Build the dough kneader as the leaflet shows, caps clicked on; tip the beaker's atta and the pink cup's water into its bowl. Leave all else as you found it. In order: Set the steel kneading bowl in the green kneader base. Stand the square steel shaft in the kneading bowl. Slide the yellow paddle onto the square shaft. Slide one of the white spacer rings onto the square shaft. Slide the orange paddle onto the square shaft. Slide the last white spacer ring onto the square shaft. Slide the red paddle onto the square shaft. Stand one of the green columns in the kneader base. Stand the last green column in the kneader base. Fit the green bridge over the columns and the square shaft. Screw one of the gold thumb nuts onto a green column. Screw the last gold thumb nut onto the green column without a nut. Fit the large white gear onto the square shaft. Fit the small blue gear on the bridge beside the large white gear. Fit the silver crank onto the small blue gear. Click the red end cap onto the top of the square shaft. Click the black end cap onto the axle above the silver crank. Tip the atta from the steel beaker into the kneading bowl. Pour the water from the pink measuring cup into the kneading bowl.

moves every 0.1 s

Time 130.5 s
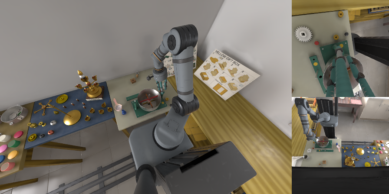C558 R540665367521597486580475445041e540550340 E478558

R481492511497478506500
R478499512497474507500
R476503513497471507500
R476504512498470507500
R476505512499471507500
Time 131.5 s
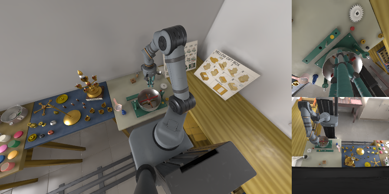C558 R515666380507600496588495547019e531553344 E478558

R478510512501471505500
R480513512502474505500
R483515509502479504500
R488513506501485503500
R493508504501491502500
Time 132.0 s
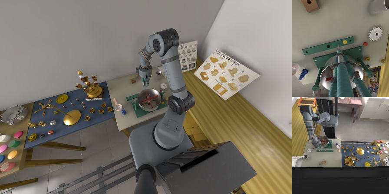C558 R506672385501600500562499578019e526558349 E478558

R498504502
hold
R500501499500500500500
hold
R500500500
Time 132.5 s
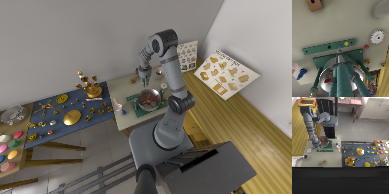C558 R504674386500600501558500582019e526559349 E478558

R501502500e502504500
R501507500
R500514500
R499521501
R499526501
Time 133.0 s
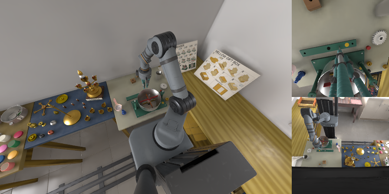C558 R505680386500600500558500582019e525563351 E478558

R500528501500500500500
R500525501
R500520500
R500514500
R500508500
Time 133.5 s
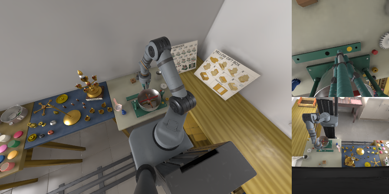C558 R505692386500600500558500582019e522570357 E478558

R500504500500500500481
hold
hold
hold
hold
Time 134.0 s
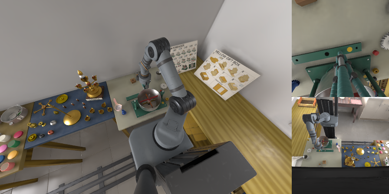C558 R505693386500600500558500582008e521571357 E478558

hold
R500497500
R500493500
R500484500
R500471500
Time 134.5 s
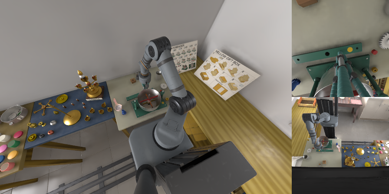C558 R505690386500600500558499582007e522569356 E478558

R500459499
R501448499
R503443497
R506443493
R511447486
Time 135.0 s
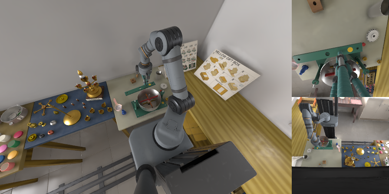C558 R505666386500600501557499582007e529553343 E478558

R519452477
R526458469
R530465465
R528473466499501500500
R523482472
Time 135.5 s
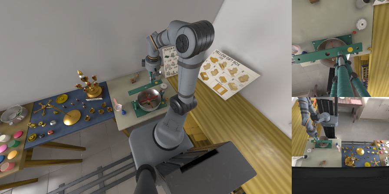C558 R517643371500600501558499582007e544542322 E478558

R517490480
R510497488
R505500494
hold
hold
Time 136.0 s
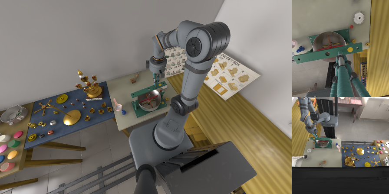C558 R524639363501600500558499581007e549540316 E478558

R500499500500500501500
hold
hold
R500501498
R500504496500500501500
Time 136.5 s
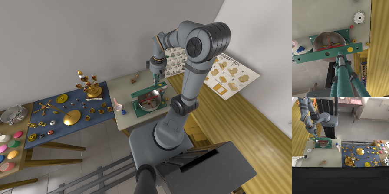C558 R524640363500600501558499581007e549540315 E478558

R502507494499501502500
R503510492499501503500
R504512492499501503500
R503512492500500503500
R502512494500500502500
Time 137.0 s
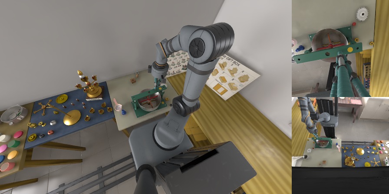C558 R526647359496600500559502581007e551540315 E478558

R501512497
R500511499
R500509500499500501500
R500507500
R500506500
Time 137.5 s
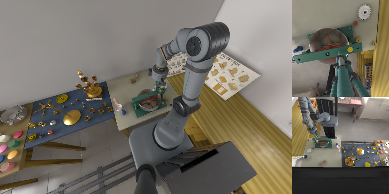C558 R526652359495600500559503580007e550541317 E478558

R500505500
R500504499
R500504500
R500504500
hold
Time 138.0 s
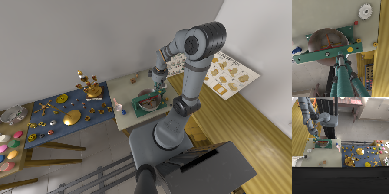C558 R526655359495600500559503580007e549542319 E478558

R500501500
hold
hold
hold
R500501499
R500503500e502503502
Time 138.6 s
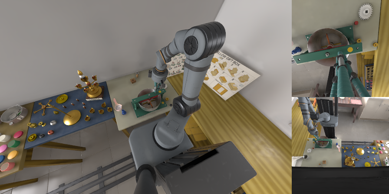C558 R526656359495600500559503580007e549542320 E478558

R500505500e501503503
R500506500e500502504
R500506499
R500505500
R500503500
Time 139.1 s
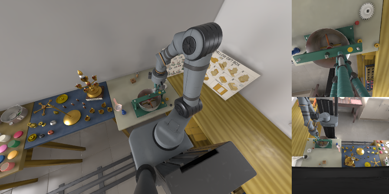C558 R526659359495600500559503580007e548543322 E478558

R500501500
hold
hold
R500501500500500500513
hold
hold
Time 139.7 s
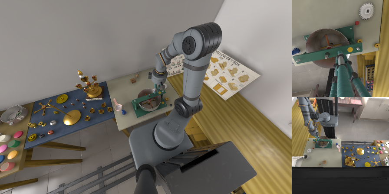C558 R526660359495600500559503580014e548543322 E478558

hold
hold
hold
R500499500
R500496500
R501488500
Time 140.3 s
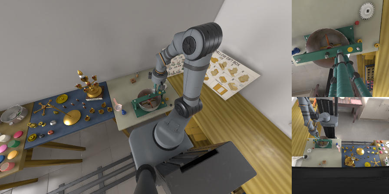C558 R526659359495600500559503580020e548543322 E478558

R503479500
R511478500500499500528
R521483501500499499500
R532495504500498499500
R541511505500497499500
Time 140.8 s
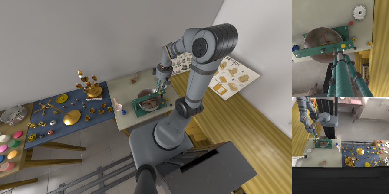C558 R532650359496600500558502581030e555541315 E478558

R545524505500497499500
R546531504500497499500
R545533505500497498500
R545534505501497498500
R545535505501496499500
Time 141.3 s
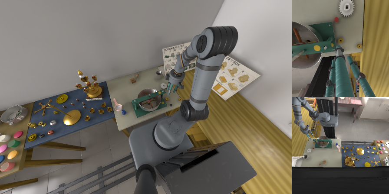C558 R557665362497600499553502585048e563546326 E478558

R545535505501496499500
R544534505501497498500
R542532505501497498500
R537529505501497498500
R531524504
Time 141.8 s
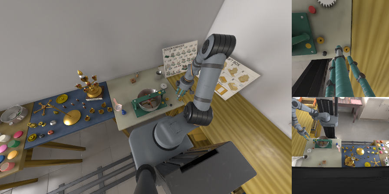C558 R581683364499600500548501588048e578558338 E478558

R522517503501499499500
R513509502501499499500
R505503501
hold
R500500500
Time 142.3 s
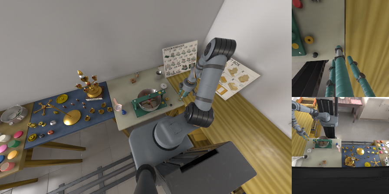C558 R589690365500600501546500589048e582562341 E478558

hold
hold
R500505500e501505500
R500511500
R501517499
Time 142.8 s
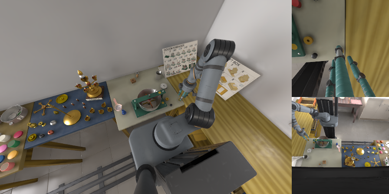C558 R589692365500600501546500589048e583564341 E478558

R501522500
R501522500
R501518500500500499500
R500511500
R499505500500500500465
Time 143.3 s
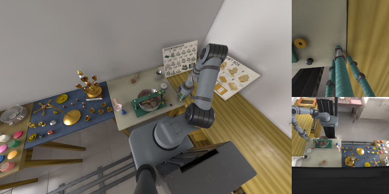C558 R589702365501600500546500589048e584572347 E478558

R500502500
hold
hold
hold
hold
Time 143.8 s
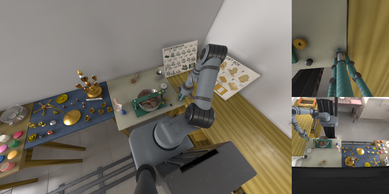C558 R590702365500600500546500589028e584572347 E478558

R500499500
R499496500
R498491499500499500500
R492481498500496500500
R485472496500491500500
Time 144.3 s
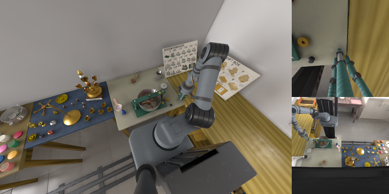C558 R588698365500600501544499590027e582568345 E478558

R475465493500486500500
R467460492499482500500
R462457491499479500500
R461457491499478500500
R460458490499477501500
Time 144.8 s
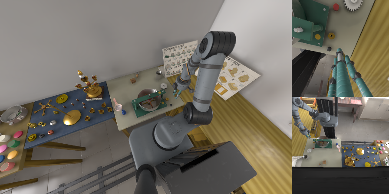C558 R573678361501600501515499599027e569551331 E478558

R458459490499476501500
R456461490499475500500
R454464489499475500500
R452467489499474501500
R451469489499472501500
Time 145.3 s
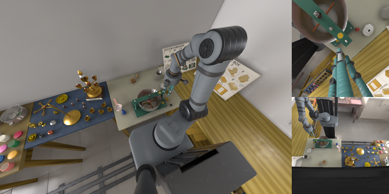C558 R547655355501600502464499593027e559541312 E478558

R449473489499471500500
R447479488499470500500
R445488488499470501500
R444498487499469501500
R443506487499468501500
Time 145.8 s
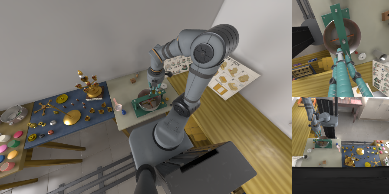C558 R518646348501600501420500560027e550540311 E478558

R443511487499468501500
R444513487499469501500
R447513487500470501500
R455511489500475501500
R465509492500481501500
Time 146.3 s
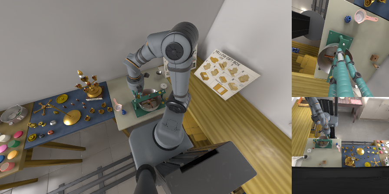C558 R489653341501600501400501508027e529542318 E478558

R478505495500488501500
R489502498500494501500
R496501499
hold
R500500500500500500500
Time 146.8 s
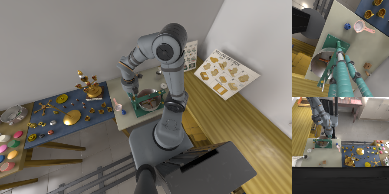C558 R483654340500600501400500496027e524543319 E478558

hold
R500500501500499500500
R501501501500496500500e502505501
R501503502500491500500e501504501
R503507502500483500500
R502510504500477500500
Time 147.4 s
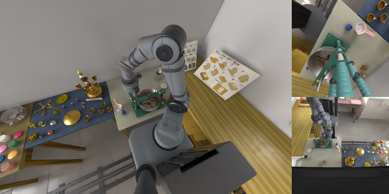C558 R483656341500600501402500481027e524545320 E478558

R501512504500478500500
R502512503500482500500
R502511501500488500500
R501510501500494500500
R500508500
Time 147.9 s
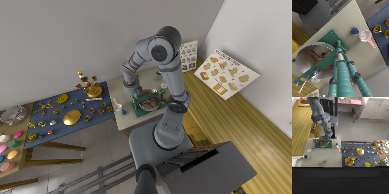C558 R484662342500600500411500454027e521546322 E478558

R500507500
R500506500
R500505500
R499503500
R499503500
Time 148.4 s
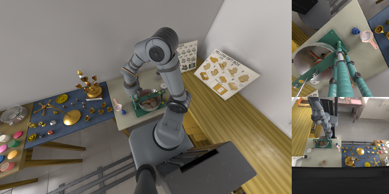C558 R484665342500600500411500454027e519547323 E478558

hold
hold
R499503500500524500500
R499503500500549500500
R499503500500559500500
R499503500500560500500
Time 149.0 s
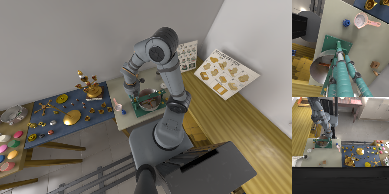C558 R484665342500600500402500520027e519547323 E478558

R499503500500560500500
R499503500500560500500e502503500
R499503500500560500500
R498503500500561500500
R498503500500561500500
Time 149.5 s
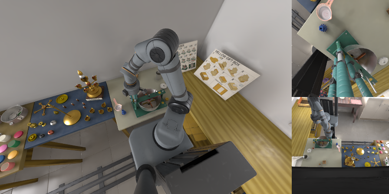C558 R484665342500600500476500597027e519548323 E478558

R498503500500560500500
R498503500500559500500
R498503501500560500500
R498503501500560500500
R498503501500560500500
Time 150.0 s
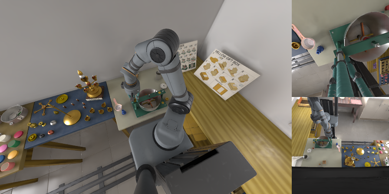C558 R484665342500600500577500564027e520548323 E478558

R498503501500560500500
R498503501500560500500
R499503501500560500500
R499503501500560500500
R499503501500560499500
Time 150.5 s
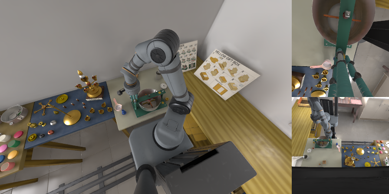C558 R484665342500600500591500459027e520549323 E478558

R499502501500560499500e503508496
R499502501500560500500
R499502501501560501500
R499502501501560500500
R499502501501556500511
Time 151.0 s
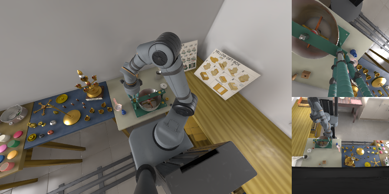C558 R484665342500600500513500401027e522550322 E478558

R499502500501535500500
hold
hold
R501500500500496500500
R501500500500475500500
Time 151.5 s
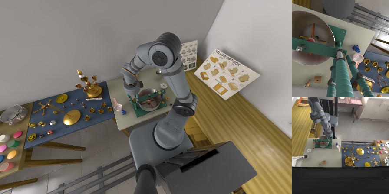C558 R484665342500600500489500401039e522551321 E478558

R500500501500453500500
R499500500500442500500
R500500500500441500500
R500500500500441499500
R500500500500441499500
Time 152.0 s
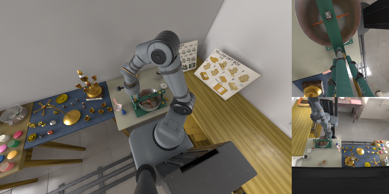C558 R484665342500600501582500443039e521549322 E478558

R500500500499441500500e500501500
R500500500499441500500
R501500500500440500500
R500501500500440500500
R499501501499441500500
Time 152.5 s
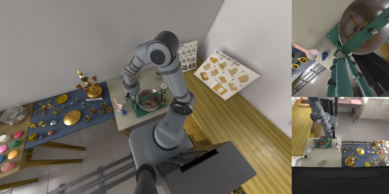C558 R484666342500600500587500550039e520550322 E478558

R500500500499441500500
R501500500500441500500
R500500500500441500500
R500500500500441500500
R500500500500441500500e501501500
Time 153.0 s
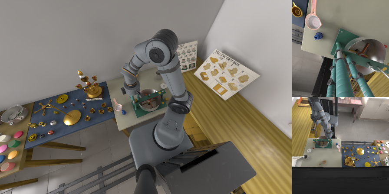C558 R484666342500600500493500600039e519549323 E478558

R500500500500441500500
R500500500500441500500
R500500500500440500500
R500500500500440499500
R500500500500440499500
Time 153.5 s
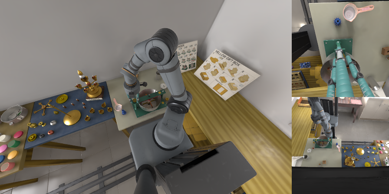C558 R484666342500600500407500537039e519548323 E478558

R500500500500441500500
R500500500500441500500
R500500500500445500473
R500500500500465500500
R500500500500488500500
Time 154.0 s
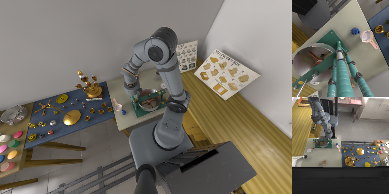C558 R484666342500600500412500453031e518547323 E478558

hold
hold
hold
R498500501500504500500
R498500501500525500500e502504500
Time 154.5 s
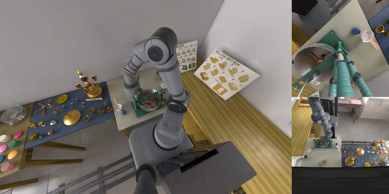C558 R484666342500600500409500459027e518548324 E478558

R498500501500547500500
R499500501501558500500
R499500501501560500500
R499500501501560500500
R499500501500560500500
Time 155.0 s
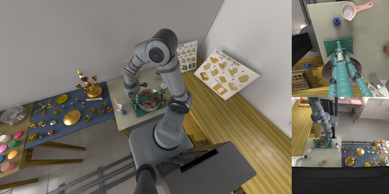C558 R484666342500600500421500561027e519549323 E478558

R499500501500560500500
R499500501501559500500
R499500501501559500500
R499500501501559500500
R499500501500560500500
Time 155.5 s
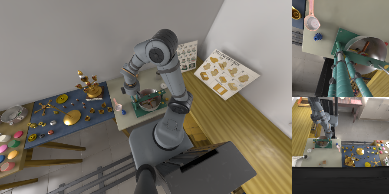C558 R484666342500600500521500598027e519549323 E478558

R499499501500559500500
R499499501501559500500
R499499500501559500500
R499499500501560500500
R499499500500560500500
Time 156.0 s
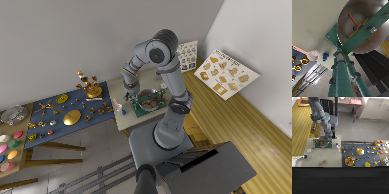C558 R484666342500600500597500524027e519549323 E478558

R499499500500559500500
R499499500501559500500
R499499500501560500500
R499499500500560500500e506507495
R499499500500559500500
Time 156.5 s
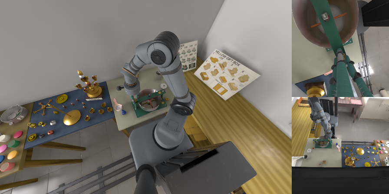C558 R484666342500600500564499423027e521550322 E478558

R499499500501559500500
R498499500501559500500
R498499500501555500500
R498499500501534500500
R498499500500513500500
